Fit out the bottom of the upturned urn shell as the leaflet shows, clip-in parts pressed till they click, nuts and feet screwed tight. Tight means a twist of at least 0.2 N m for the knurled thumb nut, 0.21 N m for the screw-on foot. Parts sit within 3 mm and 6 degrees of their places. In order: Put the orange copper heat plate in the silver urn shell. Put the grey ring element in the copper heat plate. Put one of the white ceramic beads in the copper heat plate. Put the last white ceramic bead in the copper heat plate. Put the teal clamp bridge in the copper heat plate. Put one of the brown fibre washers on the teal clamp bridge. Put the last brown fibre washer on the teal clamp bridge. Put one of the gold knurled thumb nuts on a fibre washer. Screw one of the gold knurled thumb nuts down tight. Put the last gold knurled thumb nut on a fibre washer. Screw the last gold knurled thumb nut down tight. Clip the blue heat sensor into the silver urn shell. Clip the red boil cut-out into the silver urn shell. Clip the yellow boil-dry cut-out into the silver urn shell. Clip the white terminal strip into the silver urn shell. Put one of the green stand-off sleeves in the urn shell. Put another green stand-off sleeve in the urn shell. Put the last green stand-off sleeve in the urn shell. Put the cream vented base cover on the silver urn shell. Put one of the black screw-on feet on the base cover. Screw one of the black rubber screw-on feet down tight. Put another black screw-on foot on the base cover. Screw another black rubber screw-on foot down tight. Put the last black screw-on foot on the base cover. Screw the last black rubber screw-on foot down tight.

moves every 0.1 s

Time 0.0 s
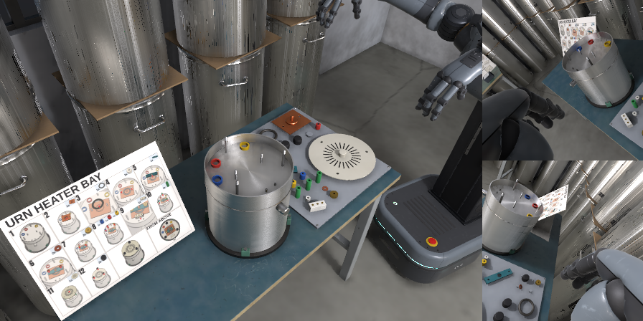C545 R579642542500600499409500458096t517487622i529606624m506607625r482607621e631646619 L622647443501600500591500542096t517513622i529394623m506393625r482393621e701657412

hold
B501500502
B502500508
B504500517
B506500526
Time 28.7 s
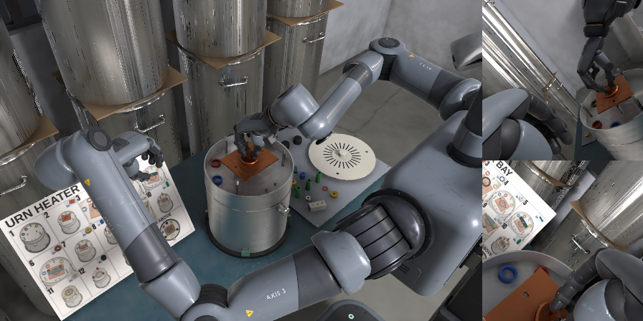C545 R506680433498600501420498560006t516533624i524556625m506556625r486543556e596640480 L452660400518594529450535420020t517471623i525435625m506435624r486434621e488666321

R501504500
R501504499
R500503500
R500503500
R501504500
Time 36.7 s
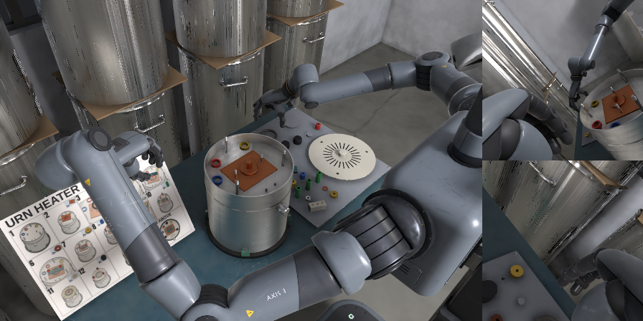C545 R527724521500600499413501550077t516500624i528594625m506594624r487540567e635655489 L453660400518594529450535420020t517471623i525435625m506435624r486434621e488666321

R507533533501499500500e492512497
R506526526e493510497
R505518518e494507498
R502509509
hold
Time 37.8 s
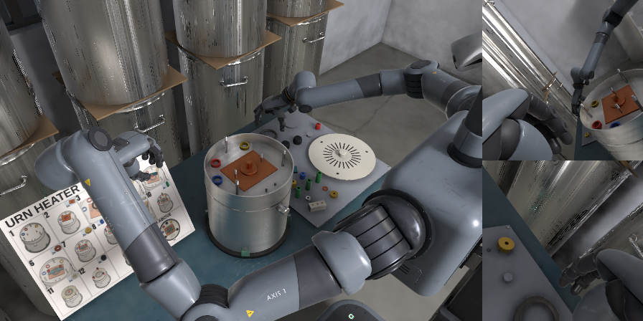C545 R527738530500600500410500544077t516500624i528594625m506594624r487540567e629660488 L453660400518594529450535420020t517471623i525435625m506435624r486434621e488667321

R494523497500495500500
R497522498
R499517500
R500511500
hold
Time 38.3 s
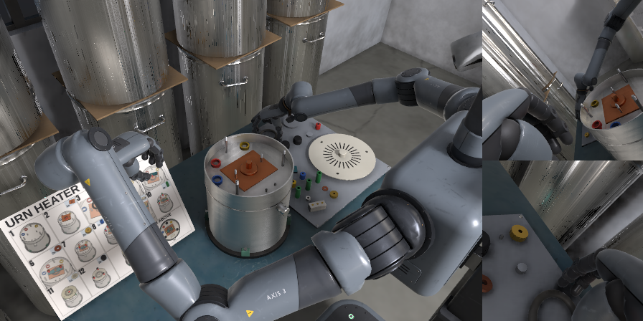C545 R526748530500600500409500541077t516500624i528594625m506594624r487540567e624665485 L452660400518594529450535420020t517471623i525435625m506435624r486434621e488666321

hold
Rt500499500m500498501
Rt500503499i500497499m500495500
Rm500495500
Ri500496500m500495500
Rt500505500i499494500m500495500
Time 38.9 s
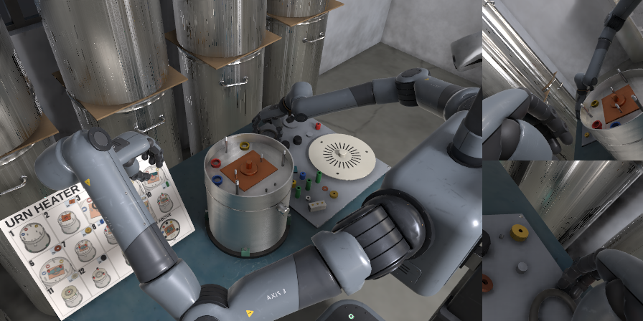C545 R526748530500600500409500541070t516503623i528590624m506588625r487540567e624665485 L452660400518594529450535420020t517471623i525435625m506435624r486434621e488666321

Rt500506500i499493500m500495500
Rt500506500m500495500
Rt500503500i500499500m500499500
Rt501508501i500497501m500497500r500500499
Rt501513500i500495500m500495499r500500497
Rt501515500i499493500m500494499
Ri499492500m500493499r500500497
Rt501514500r500500497
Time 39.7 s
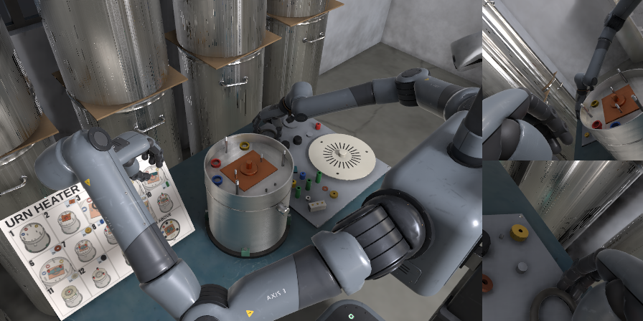C545 R526748530500600500409500541063t517506624i527586625m506585625r487541564e624665485 L452660400518594529450535420020t517471623i525435625m506435624r486434621e488667321

Rm500493499
Rr500500497
hold
Rr500500497
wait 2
R499500500r500501498
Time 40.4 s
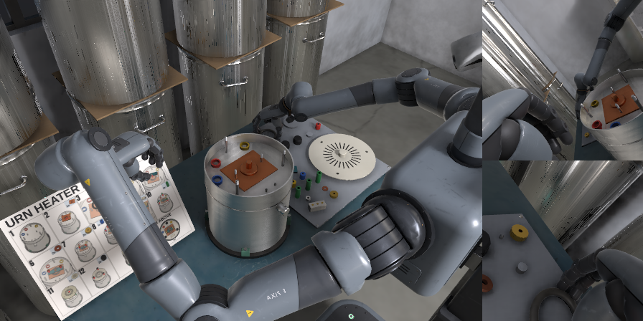C545 R526748530500600500409500541063t517506624i527586625m506585625r487541558e624665485 L452660400518594529450535420020t517471623i525435625m506435624r486434621e488667321

hold
hold
R501490499r500502499
R500478498
R498466492e511482507
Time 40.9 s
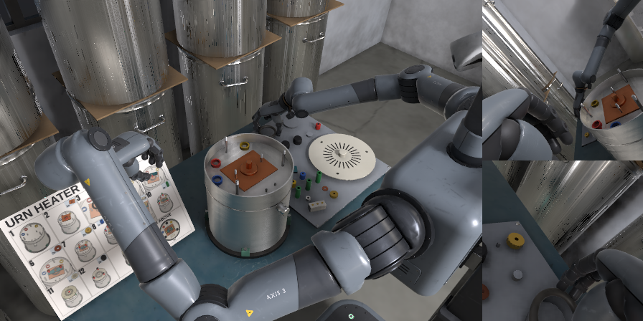C545 R526741529500600500409500541063t517506624i527586625m506585625r486543556e626663486 L452660401518594529450535420020t517471623i525435625m506435624r486434621e488667321

R497460482e515479507
R495458473500501500500e515482506
R494459466499502500500e514485504
R493459464499503500500e510486503
R492459464e505484503
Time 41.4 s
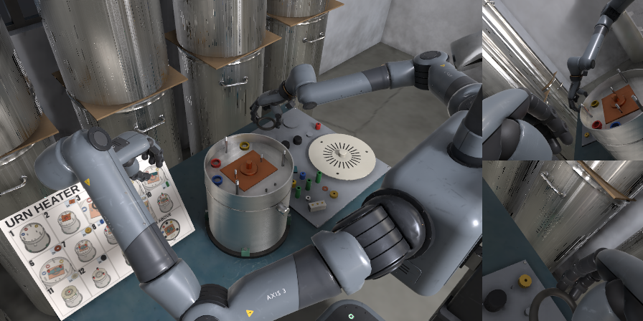C545 R523718513500600500410499544063t517506624i527586625m506585625r486543556e633654489 L452660400518594529450535420020t517471623i525435625m506435624r486434621e488666321

R493459464500502499500
R493458464500502499500
R493459464499502500500
R492459464499502500500
R492459464500502499500
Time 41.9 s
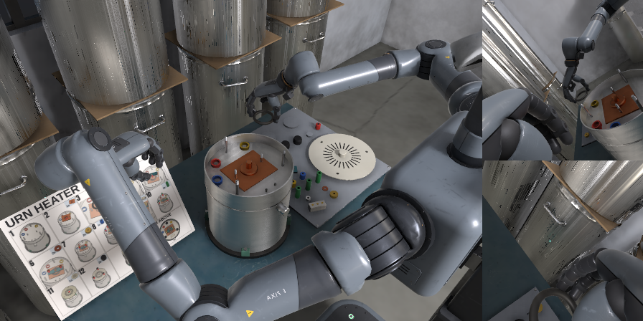C545 R519696493500600500412499548063t517506624i527586625m506585625r486543556e633646490 L453660400518594529450535420020t517471623i525435625m506435624r486434621e488667321

R492459463500502499500e486483500
R492461461499502500500e484482500
R492464459500502500500
R492472455500502499500
R490478453500502500500
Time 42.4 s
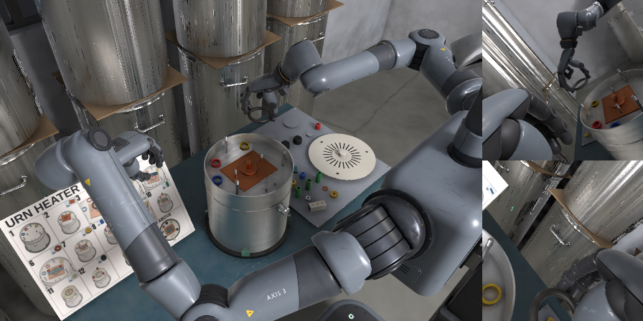C545 R514677470500600500414500552063t517506624i527586625m506585625r486543556e623639490 L452660400518594529450535420020t517471623i525435625m506435624r486434621e488666321

R489488449500502500500
R489495447500502500500e466496491
R489501447500502499500e464496489
R490506448500502499500e464500487
R491515454e467506486
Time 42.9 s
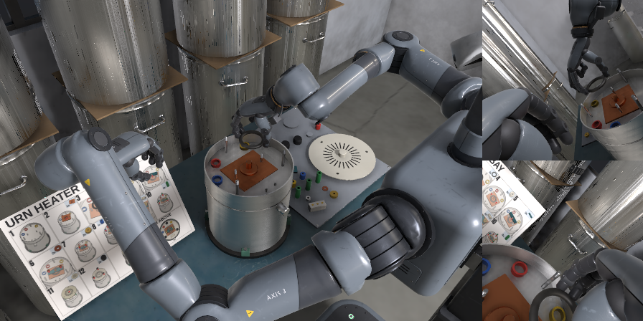C545 R508677442500600500417500555063t517506624i527586625m506585625r486543556e604637484 L452660400518594529450535420020t517471623i525435625m506435624r486434621e488666321

R492523462500501500500e473509486
R496523478
R499520492t500514499
R500511499
hold
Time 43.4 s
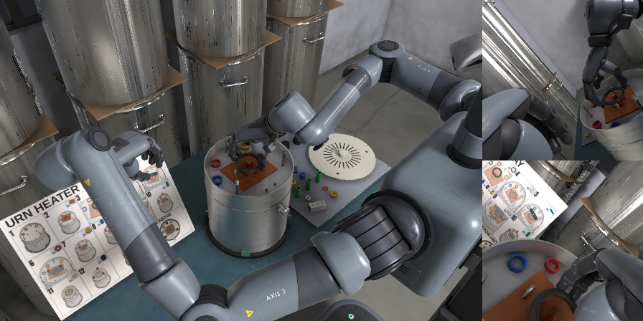C545 R506687433500600500417500556063t516506623i527586625m506585625r486543556e596642480 L452660400518594529450535420020t517471623i525435625m506435624r486434621e488667321

hold
hold
R501500500
R501502501498500501500
R501504501497500502500
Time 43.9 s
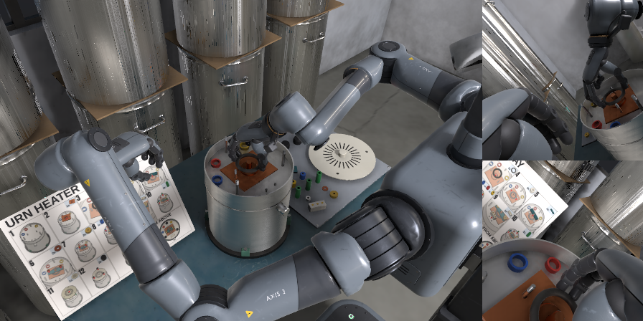C545 R506687434499600498417500556063t516506623i527586625m506585625r486543556e597642481 L452660400518594529450535420020t517471623i525435625m506435624r486434621e488667321

R502505500
R501505500499500501500
R500505500
R500506500
R500506500
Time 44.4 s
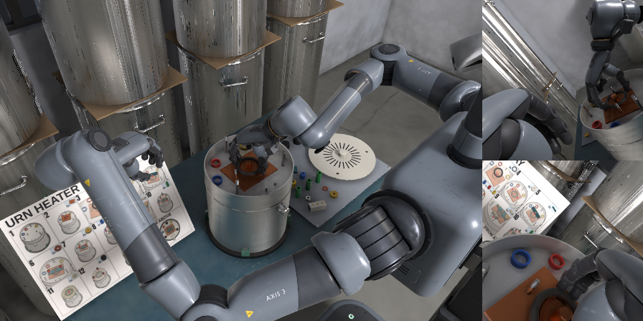C545 R506690433498600497417500556063t516506623i527586625m506585625r486543556e598645481 L452660400518594529450535420020t517471623i525435625m506435624r486434621e488667321

R500505500
R500505500
R500504500
R500500500t502515500m500494500
hold
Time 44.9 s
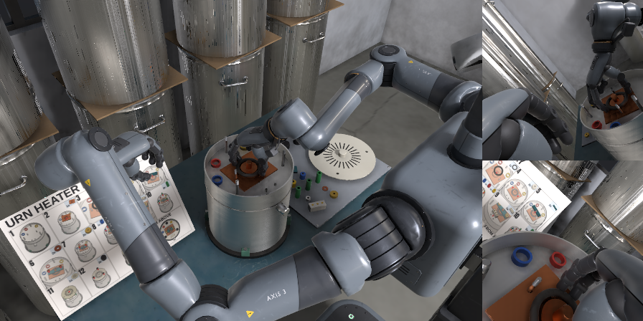C545 R506691434498600497417500556063t516506623i527585625m506585624r486543556e598645481 L453660400518594529450535420020t517471623i525435625m506435624r486434621e488667321

R500500500
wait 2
R500500500
Rt502512500i500494500m500494500
Rt501505500i500498500m500498500
Rt500499500i500501500m500501500
Ri500501500
Rt500499500i500502500m500502500
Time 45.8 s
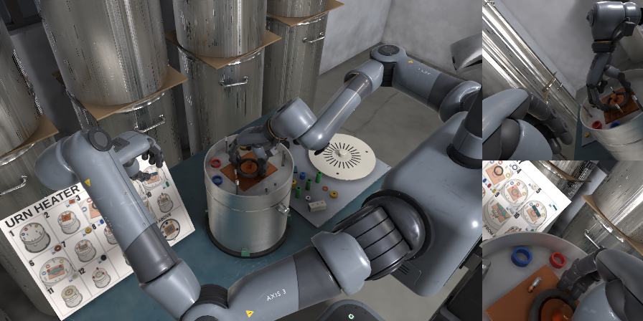C545 R506691434498600497417500556066t516504623i527587625m506586625r486543556e598645481 L452660400518594529450535420020t517471623i525435625m506435624r486434621e488667321

Rt500498500i500502500m500503500
Ri500502500
Rt500498500m500503500
Rt500499500
R500493500m500502500
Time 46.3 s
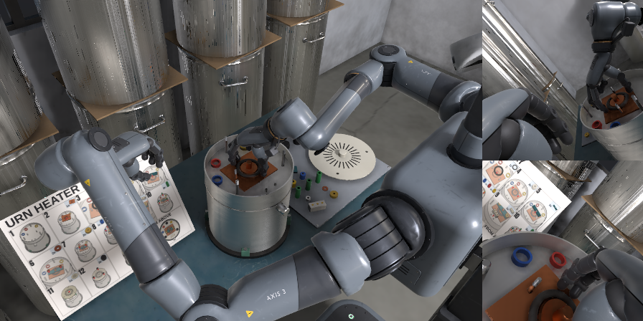C545 R506691434498600497417500556071t516502623i527589625m506589625r486543556e598645481 L452660400518594529450535420020t517471623i525435625m506435624r486434621e488667321

R500483500
R501471500t500501500i500501500r500498504
R501463499t501501500r500499505
R500467500r500499505
R500476500r500499506
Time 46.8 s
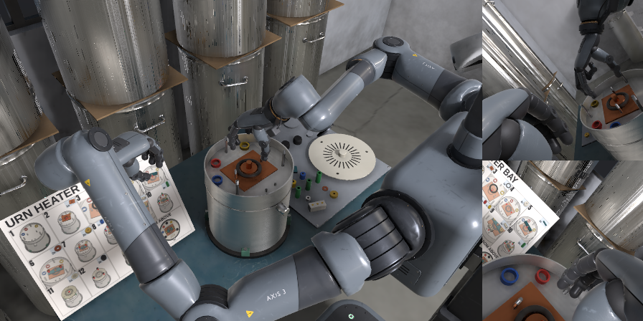C545 R506676434498600497417500556071t517503623i527590625m506590625r487542561e598639481 L453660400518594529450535420020t517471623i525435625m506435624r486434621e488667321

R500487500
R500496500r500499504
hold
Rr500500502
R500500500
Rt500499500i500502500m500497500
Rt500495500i501507500m500480493
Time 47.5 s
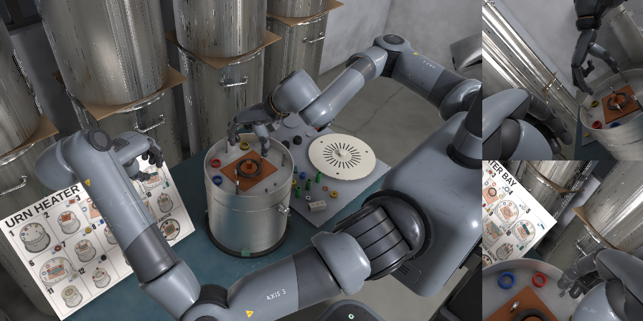C545 R506673433498600497417500556071t517502623i528591625m506589624r487541567e598638481 L452660400518594529450535420020t517471623i525435625m506435624r486434621e488667321

Rt500489500i501511500m500463477
Rt500486499i501512499m500460462
Rt501489498i501509498m500474459
hold
hold
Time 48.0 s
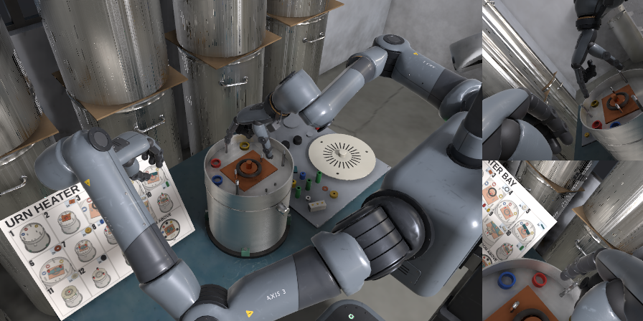C545 R506673433498600497417500556071t517487622i529605623m506544577r487541567e598638481 L452660400518594529450535420020t517471623i525435625m506435624r486434621e488667321

Rt500499500i500501500m500499496
hold
R501500501t499510502i499491502
R504500504500497500500t500512502i499485502
R508500507501492501500t500514501i499485499e516499509
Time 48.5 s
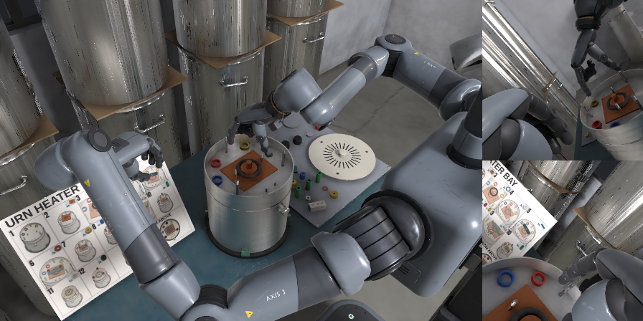C545 R507673435498600497415500553058t517495623i528594625m506544575r487541567e599638482 L452660400518594529450535420020t517471623i525435625m506435624r486434621e488667321

R512500512501487502500i499489495e525499511
R516500516501484502500t500506500i499489488
R517499518501482502500i499488486
R517500518501481502500t499501496i499489489
R517500518501482502500t500506492i499490495
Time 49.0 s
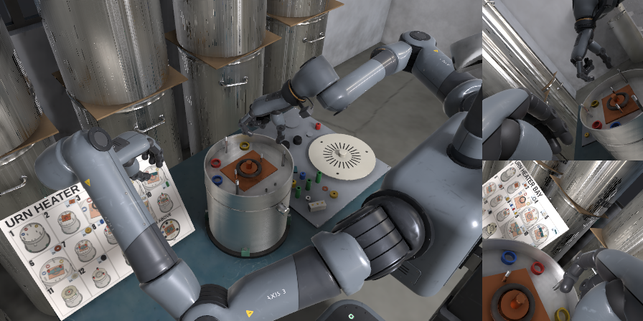C545 R516674444494600499403495523039t517504623i527575610m506544575r487541567e617639489 L452660400518594529450535420020t517471623i525435625m506435624r486434621e488667321

R517500517502482502500t500511485i499491499
R517500517502482502500t500511486i499495500
R517500518501482502500t500509491i500497500
R517501517501482502500t500510497
R515502516501482502500t500502499i500498499
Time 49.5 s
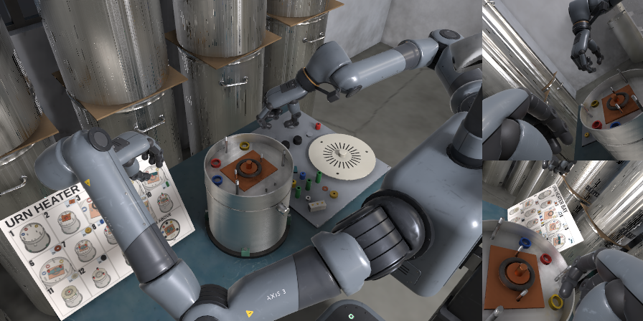C545 R525674453490599500401490488019t517520608i526568609m506544575r487541567e636639490 L453660400518594529450535420020t517471623i525435625m506435624r486434621e488667321

R514504515501482502500t501501499i500496498m500500498r500500499
R513507514502481502500t500502500i500499500m500500499r500499500
R511509512502481502500t500504500i500501501m500500501
R509510510501482502500t500504500i500502501m500500501e510499498 Le500500500
R508512509501482502500t500501499i500499499
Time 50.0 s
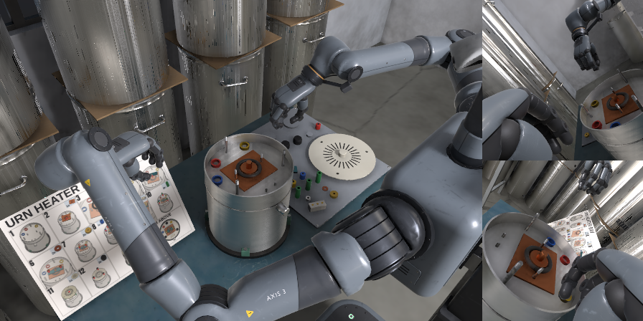C545 R531678460486599499412487455016t517524608i526567609m506544575r487540567e646639489 L453660400518594529450535420020t517471623i525435625m506435624r486434621e488667321

R507514508502481502500t500502500i500501500
R506517506502481502500
R505518504502482502500
R503520503502482502500
R502522502502481502500
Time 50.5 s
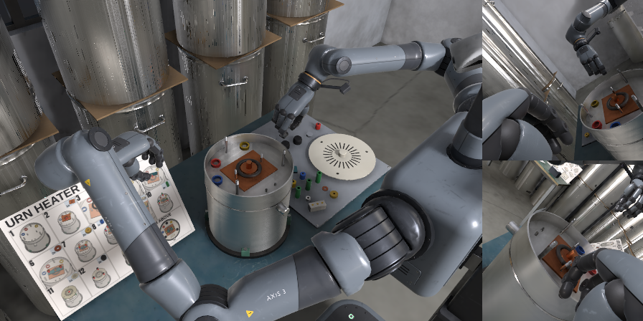C545 R534688462482598497434486426015t517525608i526568609m506544575r487540567e646645489 L453660400518594529450535420020t517471623i525435625m506435624r486434621e488667321

R501524501502481502500
R500524501502482502500
R500524501502482502500
R500524500502481502500
R500525500502481502500e484510499
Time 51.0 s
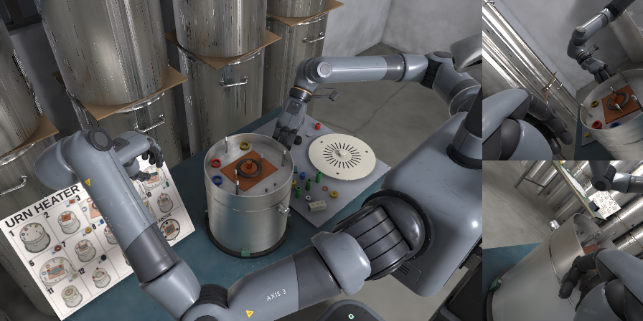C545 R534702462480598493465486407015t517525608i526568609m506544575r487540567e638654489 L453660400518594529450535420020t517471623i525435625m506435624r486434621e488667321

R500525499502482502500e484511498
R500524500502482502500e484512497
R500524500502482502500
R499524500502482502500
R499525500502482502500
